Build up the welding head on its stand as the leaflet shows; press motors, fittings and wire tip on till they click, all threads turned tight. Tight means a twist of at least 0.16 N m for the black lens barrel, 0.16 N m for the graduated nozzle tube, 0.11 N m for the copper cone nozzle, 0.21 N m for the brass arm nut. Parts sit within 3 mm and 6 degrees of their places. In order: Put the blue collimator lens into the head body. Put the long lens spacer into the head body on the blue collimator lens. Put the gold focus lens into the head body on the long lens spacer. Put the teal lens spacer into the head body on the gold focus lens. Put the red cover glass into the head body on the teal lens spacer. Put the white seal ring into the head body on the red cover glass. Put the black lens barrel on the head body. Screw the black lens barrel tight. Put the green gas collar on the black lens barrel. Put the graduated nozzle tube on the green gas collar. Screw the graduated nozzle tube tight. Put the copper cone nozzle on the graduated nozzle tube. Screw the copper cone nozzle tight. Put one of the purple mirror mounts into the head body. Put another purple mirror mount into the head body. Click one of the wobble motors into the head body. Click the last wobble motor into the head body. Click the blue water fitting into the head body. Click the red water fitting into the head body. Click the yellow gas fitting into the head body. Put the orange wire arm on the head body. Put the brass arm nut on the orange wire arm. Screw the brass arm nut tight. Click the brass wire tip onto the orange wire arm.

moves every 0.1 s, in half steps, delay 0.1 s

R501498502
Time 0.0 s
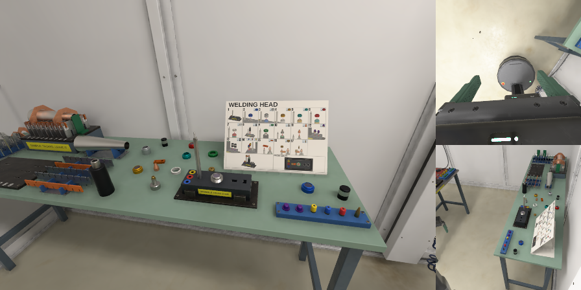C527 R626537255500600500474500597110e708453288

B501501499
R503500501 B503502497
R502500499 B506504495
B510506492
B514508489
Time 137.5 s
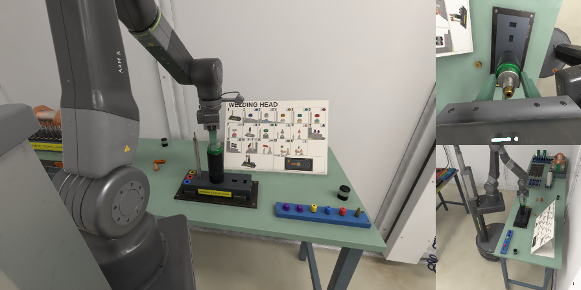C527 R496579399500600500510500400047e459454346

R500498500500392500500
R498500500500392500500
R498500498500392500500
R500500498500390500500
R500498498500390500500
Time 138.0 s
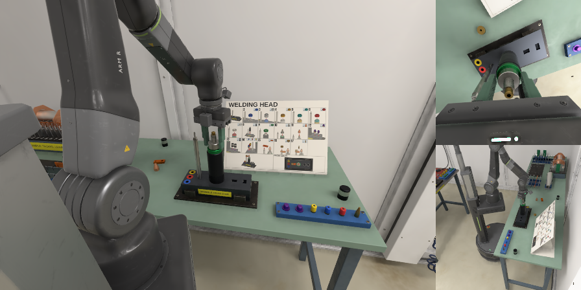C527 R496579399500600500591500458047e459454346

R498500500500392498500
R498500500500392498500
R500500498500392500500
R500498498500392500500
R500498498500394500500
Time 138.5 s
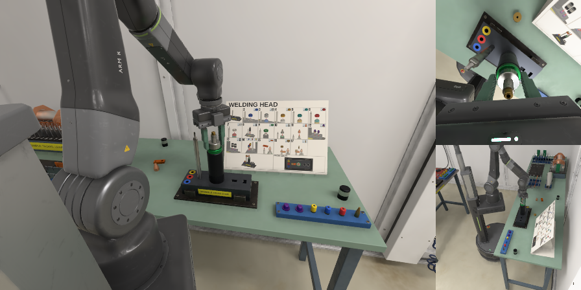C527 R496579399500600500582500558047e460454346

R498498498500410500500
R498500498500432500500
R498500500500456500500
R500500500500474500483
hold
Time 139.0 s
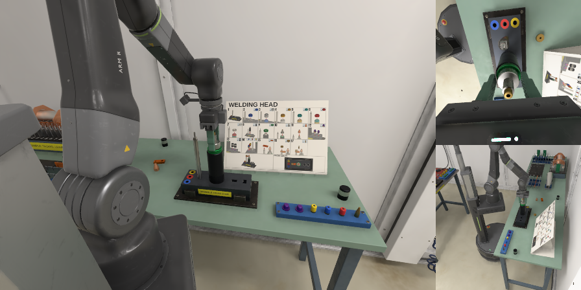C527 R496579399500600500521500598047e460454346

hold
hold
hold
hold
R498498500502504500500
R498498500502524500500
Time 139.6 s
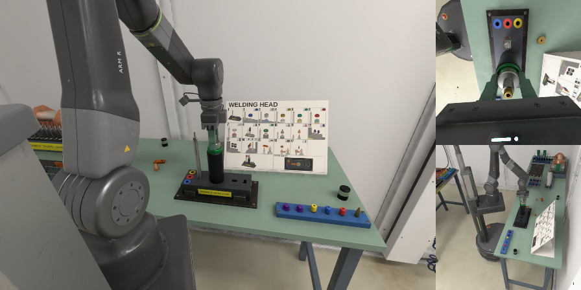C527 R496579399500600500516500599038e460454346

R498498500500550500500
R498498500500578500500
R498498500502598500500
R498498500500606500500
R498498500500608500500
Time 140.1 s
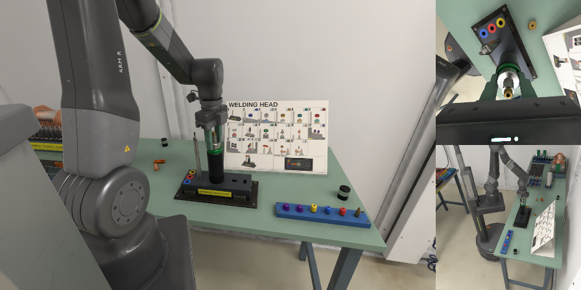C527 R496579399500600500566500575038e460454346

R498498500500610498500
R498498500500610500500
R498498500500608500500
R498498500500608500500
R498500500500610500500
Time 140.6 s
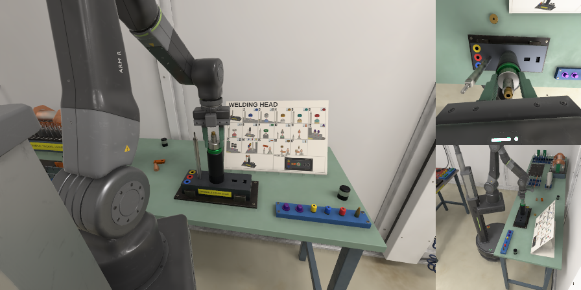C527 R497579399500600500598500480038e460454346

R498500500500610500500
R498500500500608500500
R498500500500608500500
R498500500500610500500
R498500500500610500500
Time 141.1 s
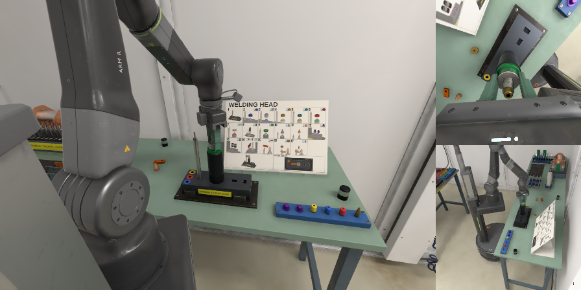C527 R497579399500600500532500405038e460454346

R498500500500608500500
R498500500500608500500
R498500500500610500500
R498500500500610500500
R498500500500608500500
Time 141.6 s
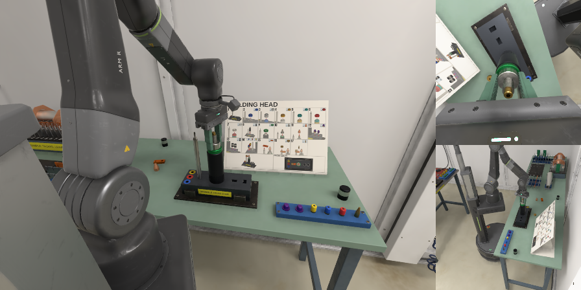C527 R497579399500600500434500425038e459454346

R498500500500606500500
R498500500500590500500
R498500500500568500500
R498500500500544500500
R498500500500526500500
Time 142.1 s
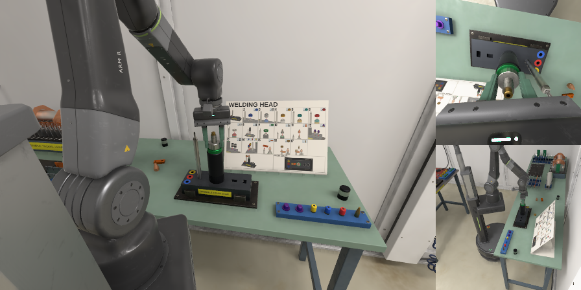C527 R497579399500600500400500504038e459454346

R498500500500512500500
hold
hold
R498500500500500500510
R498500500500500500509
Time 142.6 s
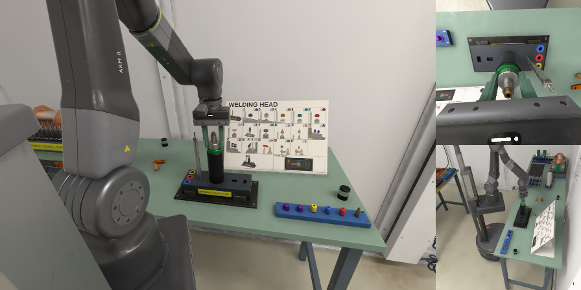C527 R497579399500600500401500516038e459454346

hold
hold
R500498498500486500500
R500498498500462500500
R500498498500436500500
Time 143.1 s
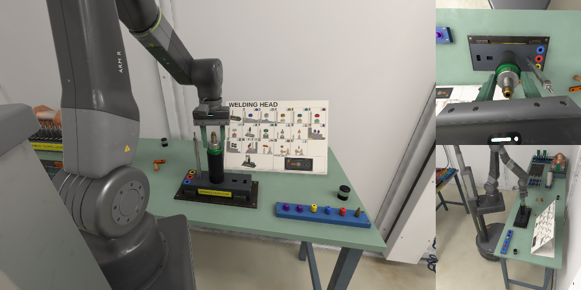C527 R496579399500600500400500503047e459454346

R498500498500410500500
R498500498500396500500
R500500498500392500500
R500498500500392500500
R498498500500392500500
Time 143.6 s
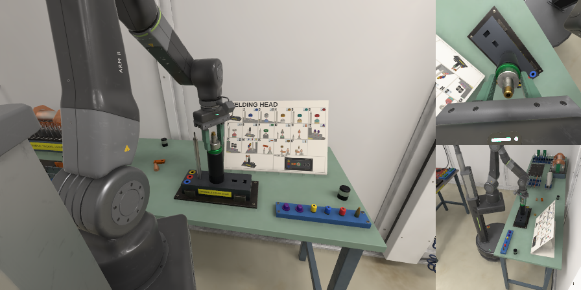C527 R497579399500600500432500426047e459454346

R498500498500390500500
R500500498500390500500
R500500498500392500500
R500498498500392500500
R498498498500392500500
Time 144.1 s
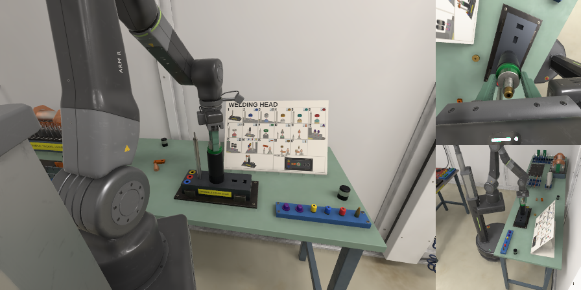C527 R496579399500600500530500405047e460454346

R498500500500392500500
R498500500500390500500
R500498500500390500500
R500498498500392498500
R500500498500392498500
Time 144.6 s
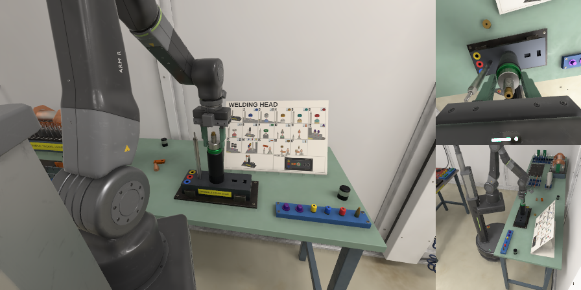C527 R497579399500600500598500478047e460454346

R498500498500392500500
R498500498500392500500
R500498498500390500500
R500498500500390500500
R500500500500402500500
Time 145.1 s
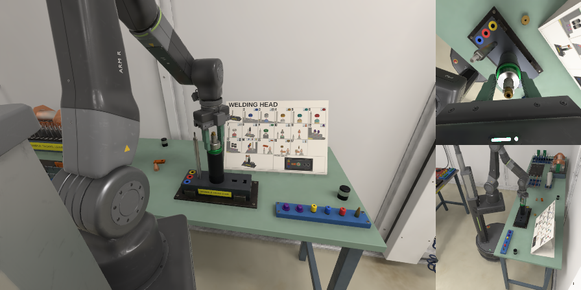C527 R496579399500600500568500574047e460454346

R498500498500422500500
R498500498500444500500
R498498498500466500500
R500498500502482500483
hold
